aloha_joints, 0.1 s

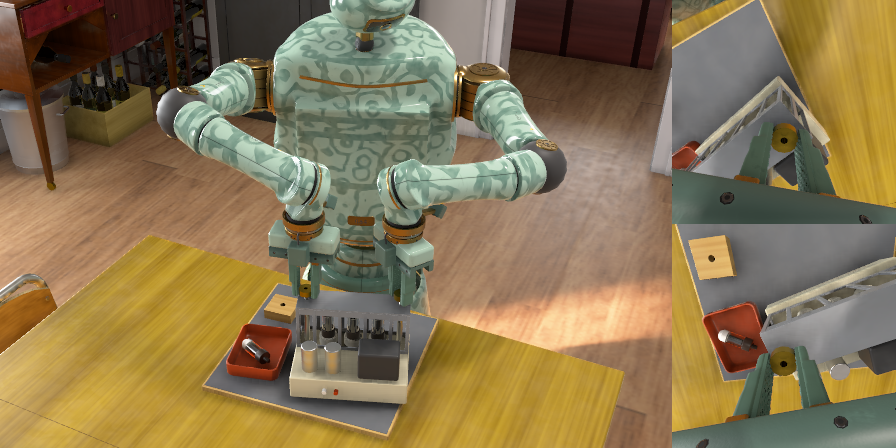R joints 119 16 -106 79 -103 98 -141, 575 -69 175, -1 0 -100, 16 99 0, 23. L joints 102 21 -80 81 -136 123 143, 575 95 176, -1 1 -100, 81 58 0, 23. Torso joints 212. Base. Camera 1740 94 1042, -84 -8 -53, -9 100 0
[1.775, 0.364, -1.393, 1.421, -2.380, 2.155, 2.495, 0.21, 2.073, 0.279, -1.853, 1.374, -1.802, 1.710, -2.469, 0.21, 0.212, 0.000, 0.000, 0.000]

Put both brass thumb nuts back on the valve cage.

[1.758, 0.365, -1.388, 1.424, -2.391, 2.150, 2.533, 0.13, 2.062, 0.280, -1.857, 1.378, -1.805, 1.697, -2.495, 0.13, 0.211, 0.000, 0.000, 0.000]
